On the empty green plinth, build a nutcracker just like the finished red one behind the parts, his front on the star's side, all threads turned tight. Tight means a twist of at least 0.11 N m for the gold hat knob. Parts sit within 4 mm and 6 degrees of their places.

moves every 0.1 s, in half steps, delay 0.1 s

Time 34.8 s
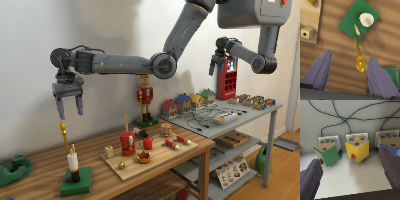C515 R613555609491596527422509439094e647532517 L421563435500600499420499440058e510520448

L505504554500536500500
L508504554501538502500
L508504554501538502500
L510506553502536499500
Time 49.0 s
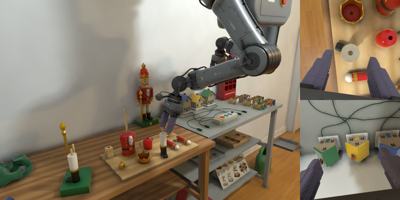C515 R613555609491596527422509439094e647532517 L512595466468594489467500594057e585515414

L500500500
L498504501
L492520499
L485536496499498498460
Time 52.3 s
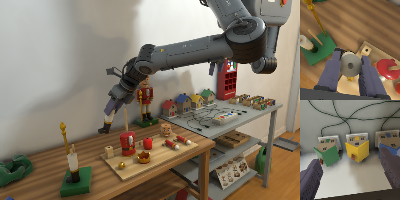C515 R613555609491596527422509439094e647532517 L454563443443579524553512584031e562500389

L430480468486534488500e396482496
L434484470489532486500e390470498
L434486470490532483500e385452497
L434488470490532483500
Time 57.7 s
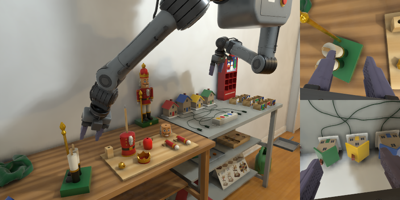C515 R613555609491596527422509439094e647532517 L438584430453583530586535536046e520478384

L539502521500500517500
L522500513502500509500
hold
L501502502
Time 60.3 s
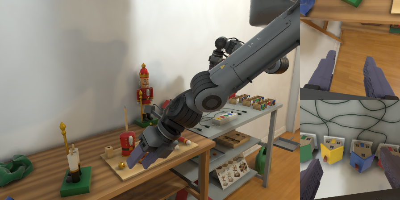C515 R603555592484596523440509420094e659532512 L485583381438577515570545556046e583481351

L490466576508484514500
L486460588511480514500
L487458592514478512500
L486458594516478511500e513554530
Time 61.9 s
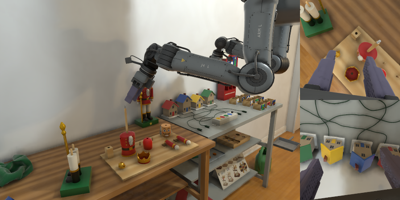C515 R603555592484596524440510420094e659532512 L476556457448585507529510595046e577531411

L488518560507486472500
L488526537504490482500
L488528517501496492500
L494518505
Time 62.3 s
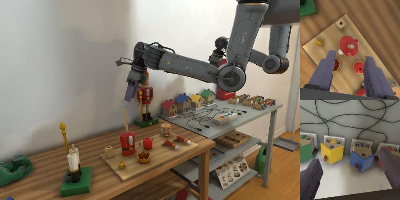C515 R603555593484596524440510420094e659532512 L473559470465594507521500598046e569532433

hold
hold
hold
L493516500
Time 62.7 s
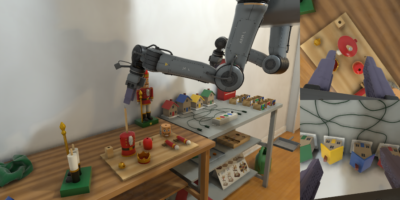C515 R603555592484596523440509420094e659532512 L472561471466594507520500598046e568531432

L486534501
L483548500
L481552505500500500460
L482544503500500500460
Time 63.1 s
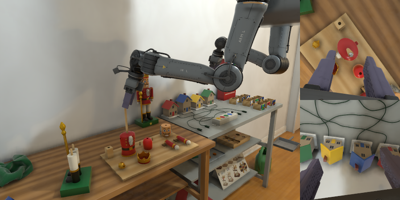C515 R603555592484596523440509420094e659532512 L469568471466594507520500598046e565531428

L487530502500500500460
L496516501
L500506500500502500463
hold
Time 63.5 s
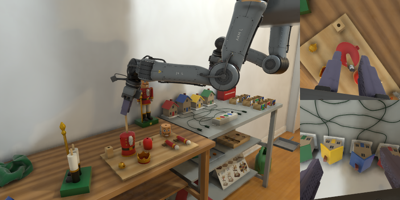C515 R603555592484596523440509420094e659532512 L467575472467594506520500598022e562530424

hold
hold
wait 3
L500478500
L499454498500498500500
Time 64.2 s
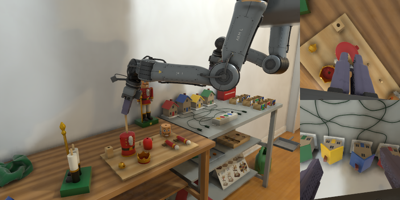C515 R603555592484596523440509420094e659532512 L467575471467594507521500598009e562530424

L491432494500490500500
L484422485500482500500
L471424472501472502500
L463432461501466502500
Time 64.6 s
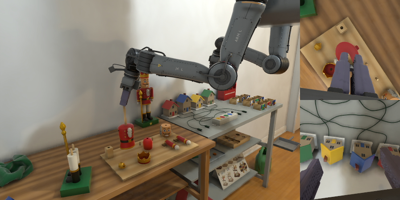C515 R603555592484596523440509420094e659532512 L465562470467594504514500599009e561530431

L459440453500464500500
L455446451500464500500
L450450447498464501500
L449452446498464501500
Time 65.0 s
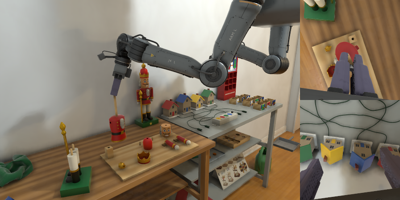C515 R603555592484596523440509420094e659532512 L457549460467594496487500599009e553527433

L449456446501464502500
L450458445501464502500
L449460443498464501500
L448462444498464501500
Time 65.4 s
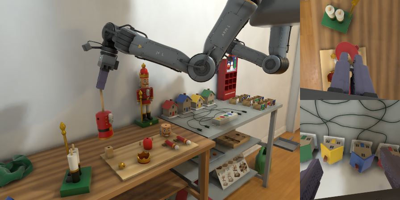C515 R603555592484596523440509420094e659532512 L446539448469594487461500592009e541521430

L448464444500466500500
L448466441500466500500
L445470441500464500500
L445478441498464501500
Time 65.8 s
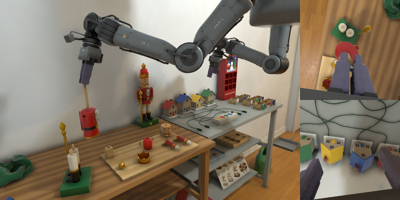C515 R603555592484596523440509420094e659532512 L434532435474594478437501578009e529512425

L450492445498468501500
L458508451500472500500
L473524471501480502500
L488530487501490502500
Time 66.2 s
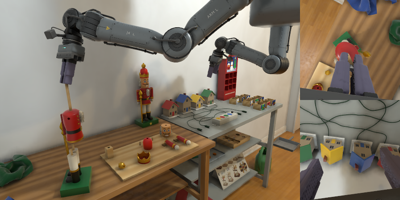C515 R603555592484596523440509420094e659532512 L423530423480594472420501560009e520501421

L498522497500496500500
hold
hold
hold
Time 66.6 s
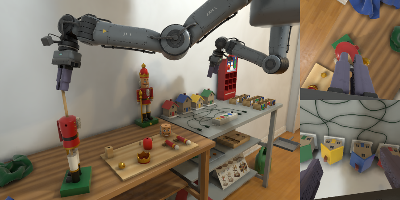C515 R603555592484596523440509420094e659532512 L422534421481594471417500555009e519500420

hold
hold
L498498501
hold
L498498501
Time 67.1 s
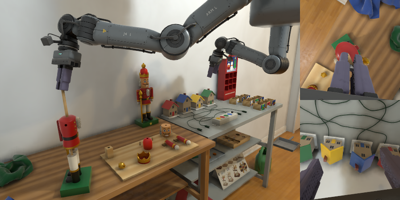C515 R603555592484596523440509420094e659532512 L421534421481594472417500556009e519500420

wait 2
L500506500
L501512502
L501516502
L498514501
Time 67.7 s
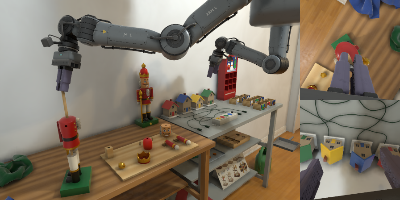C515 R603555592484596523440509420094e659532512 L422536421481594472417500556009e519500420

L500514500
L500512500
L500508500
hold
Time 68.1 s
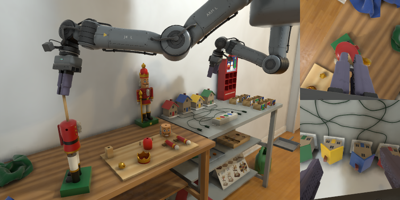C515 R603555592484596523440509420094e659532512 L422539421481594472417500556009e519500420

hold
L500510500
L500524500500500500522
L500520500
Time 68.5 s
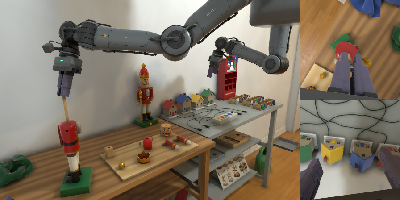C515 R603555592484596523440509420094e659532512 L421540421481594472417500556009e520501420

hold
hold
hold
hold
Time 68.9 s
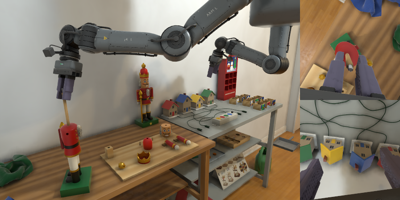C515 R603555592484596523440509420094e659532512 L421543422481594472417500556029e520501420

hold
hold
L505478506
L511454514
L519432525
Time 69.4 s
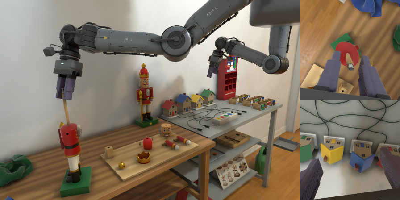C515 R603555592484596523440509420094e659532512 L422541422481594472417500556031e520501420

L531426534500498500516
L553462543503490508500
L574512552506480515500e562564493
L585546553512474519500e577570482
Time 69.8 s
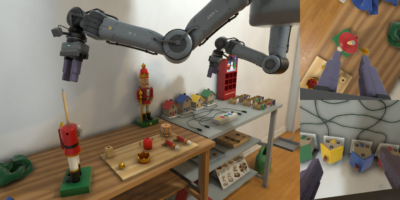C515 R602555592484596523440509420094e659532512 L429528429479594472415497553031e523505423

L580554550512474519500
L577558545513474518500
L577562545514472515500
L577564545512474513500
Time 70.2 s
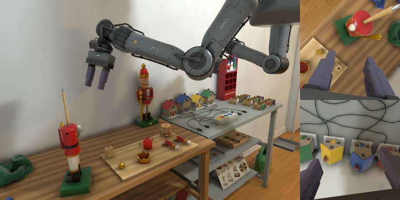C515 R603555592484596523440509420094e659532512 L446539440471592475408480535047e540519418

L575564543513474510500
L575564543513474508500
L575564543514476505500
L576566540512476503500
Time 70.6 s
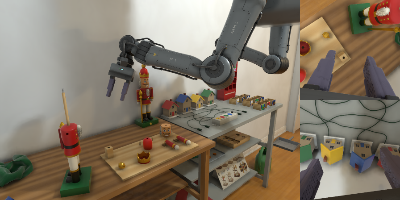C515 R603555592484596523440509420094e659532512 L463553450468592478406470513047e553525412

L576568540511476502500
L576568540510476497500
L577568539510476493500
L577570539508476491500
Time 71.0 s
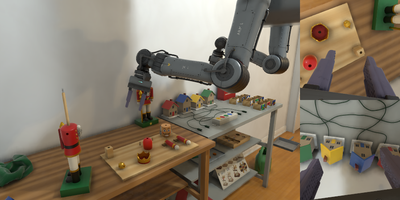C515 R603555592484596523440509420094e659532512 L480568459470593480405469493047e561527409

L579570538507474490500
L579570538506474485500
L578572536505476484500
L578574536501476482500
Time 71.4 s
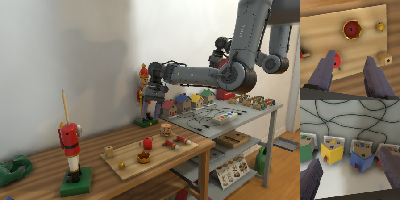C515 R603555592484596523440509420094e659532512 L497583467482596481407477473047e568529412

L577574532500474480500
L573574530500474480500
L568574526498476481500
L557568519497478482500
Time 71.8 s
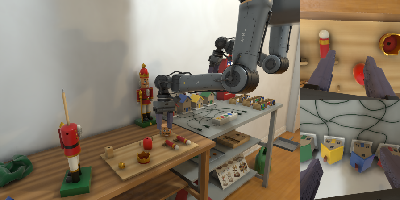C515 R603555592484596523440509420094e659532512 L514600475500598480411491455047e575532422

L544560512498482484500
L531552504499488488500
L520540500498492494500
L506522498
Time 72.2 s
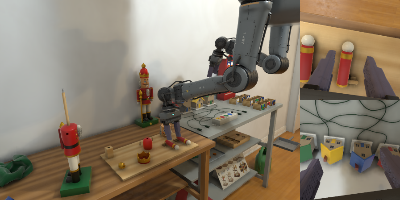C515 R603555592484596523440509420094e659532512 L525614478515597479418500443047e579533432

L502506499
hold
hold
hold
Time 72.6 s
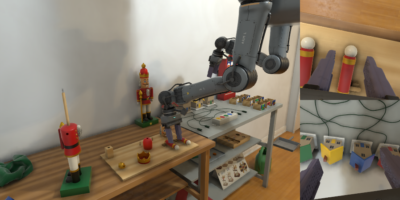C515 R603555592484596523440509420094e659532512 L526616478516596478419500442047e579533433

hold
L499500498
hold
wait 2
L502520496
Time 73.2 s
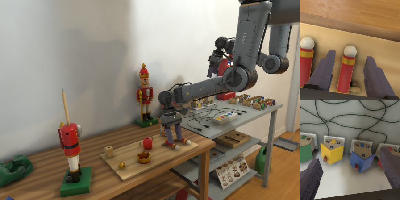C515 R603555592484596523440509420094e659532512 L525616477515596478419500442047e579533433

L504538492501502502460
L507540492501502502460
L507532492500502500460
L502518496500502500460
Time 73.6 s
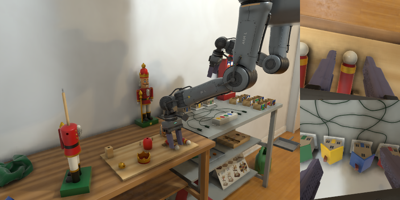C515 R603555592484596523440509420094e659532512 L527624476515597479418500443038e580533435

L499506498500500500469
L500502500
hold
hold
hold
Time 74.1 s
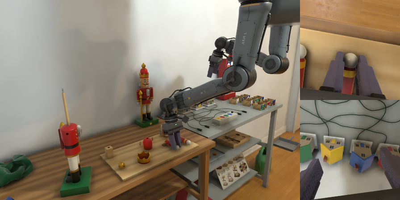C515 R603555592484596523440509420094e659532512 L527625476515597478418500443022e580533436

hold
L499478498
L493454498501498502500
L476438495506490505500
L456434495513482510500
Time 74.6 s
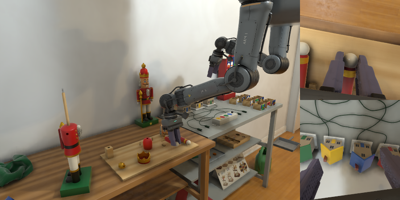C515 R603555592484596523440509420094e659532512 L525618475514597480419499442022e581533433

L437444493517476512500
L424454492518474514500
L417464490516472518500
L413470488516472521500
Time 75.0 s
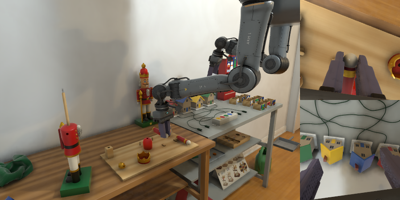C515 R603555592484596523440509420094e659532512 L511606474507600494431500428022e583533432

L410474488516472521500
L410476488513474520500e485494544
L411478485511474522500e480494543
L410480483513472523500
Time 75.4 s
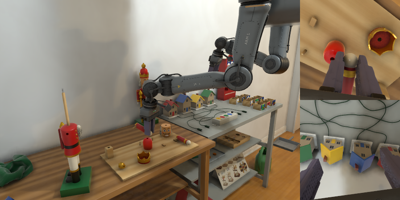C515 R603555592484596523440509420094e659532512 L491601471491599505447500415022e581532440

L408480482510472523500
L407480483508472524500
L405480481508472524500
L409482479508472524500
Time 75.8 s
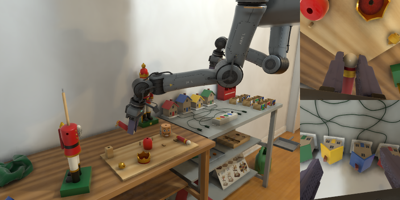C515 R603555592484596523440509420094e659532512 L471597467473596509467499406022e574530448

L409482476507474525500
L411482475504472525500
L411482472502472526500
L409482469502472526500
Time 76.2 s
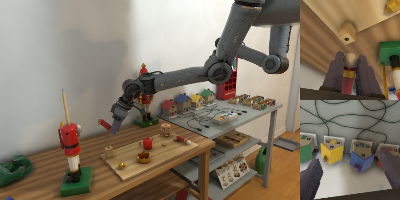C515 R603555592484596523440509420094e659532512 L451593461454589505488500401022e565527453

L411482462499472526500
L417480457499474526500
L431484452498476524500
L447488447497478520500
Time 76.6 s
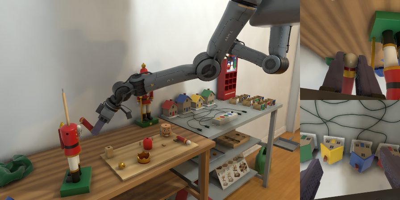C515 R603555592484596523440509420094e659532512 L433589452438578494509500400022e554524453

L469492453497486512500
L488496464498492507500
L499500478
hold
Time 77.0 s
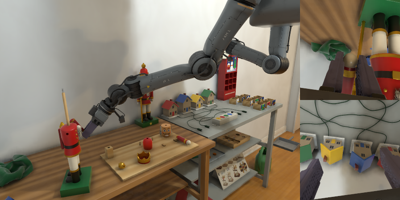C515 R603555592484596523440509420094e659532512 L427588443433573487518499402022e549522451

hold
hold
hold
L504500495501502502500
L506500488
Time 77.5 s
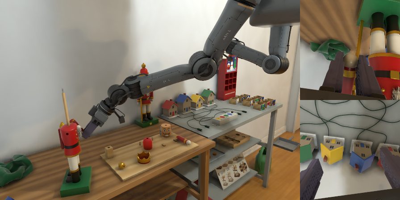C515 R603555592484596523440509420094e659532512 L427587443433573487518499402022e550522450

L505500484500502500500
L501498484
L502500483
L504500482
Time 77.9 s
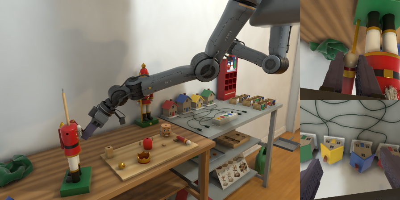C515 R603555592484596523440509420094e659532512 L428587440432573488517499401022e551523449

L502500483
L502500486
L501500492
hold
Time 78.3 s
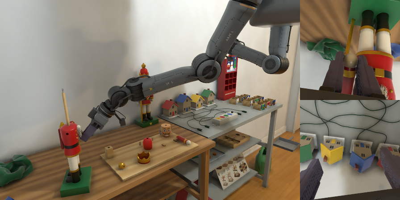C515 R603555592484596523440509420094e659532512 L428588436432573488517499401022e552524447

hold
hold
L500500500500500500510
L500500500500500500506
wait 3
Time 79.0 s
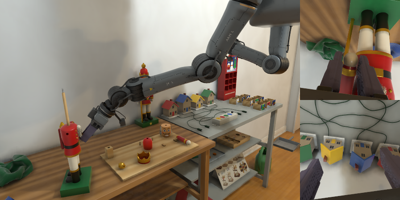C515 R603555592484596523440509420094e659532512 L428587436432573488517499401032e552524447

hold
hold
hold
hold
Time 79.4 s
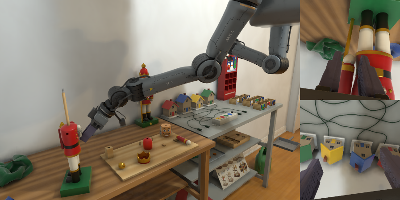C515 R603555592484596523440509420094e659532512 L428587436432573488517499401028e552524447

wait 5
L515484504
L530466507502500499517
L535450513502498496500
L528434517501494494500e523502523
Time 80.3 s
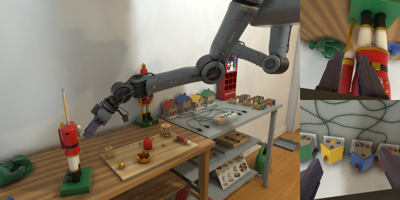C515 R603555592484596523440509420094e659532512 L433583437433573488517500401028e556526448

L505422524502488486500
L483418530505482476500
L465414527507480472500
L463416521508480471500
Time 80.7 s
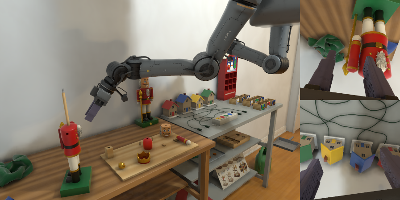C515 R603555592484596523440509420094e659532512 L433566443444581484526500404045e553523452

L463416511509480473500
L461414502511478472500
L463412491511478472500
L465412481512478473500
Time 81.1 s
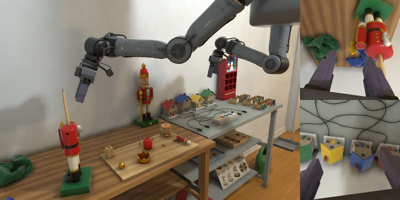C515 R603555592484596523440509420094e659532512 L425548445464592484541500409045e527506452

L475418467513480475500
L482422453515480476500
L491434439515480476500
L501450432516480478500
